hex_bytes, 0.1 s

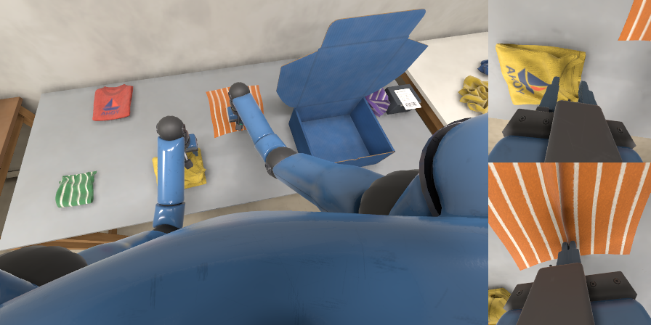R -21 780 533, -1 100 5, 99 0 17, 2. L -217 703 349, -3 99 14, 98 0 20, 40. Base. Camera 1594, 0 92 40, 100 0 0

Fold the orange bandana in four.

800800800800800800F70800800800800800800943800800800
